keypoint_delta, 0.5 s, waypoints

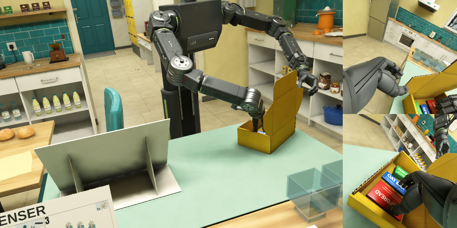R 316 573 1077, 0 100 -1, 70 0 71, 59, tips 13 5 105, 18 77 105, 3 77 105, -10 77 102, -23 74 91. L 549 456 1204, -61 47 -64, -76 -14 63, 27, tips 13 -20 104, 17 -59 105, 3 -60 105, -11 -59 102, -23 -62 91. Base. Camera 636, -4 39 92, 99 11 0

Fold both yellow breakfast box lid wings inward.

R466433451508501584495488525t500511500i500487500m500486500r500486500l500490500 L500500500500500500500500500t500501500i500501500m499501500r501500500l500500500 B500500500
